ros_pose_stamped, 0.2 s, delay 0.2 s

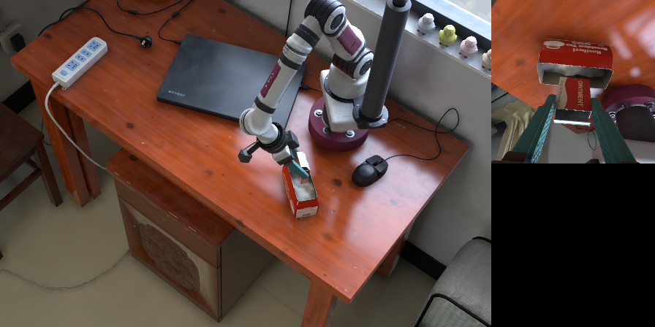R 151 207 145, -50 -5 -87, 10 -100 0, 49. Camera 439 1231 1744, -8 -54 -84, -99 11 2
pose: {position: {x: 0.1510, y: 0.2069, z: 0.1446}, orientation: {x: 0.965, y: 0.048, z: -0.257, w: 0.012}}
gripper: {position: 0.0488}

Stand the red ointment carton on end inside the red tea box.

pose: {position: {x: 0.1470, y: 0.2068, z: 0.1015}, orientation: {x: 0.965, y: 0.046, z: -0.257, w: 0.011}}
gripper: {position: 0.0454}
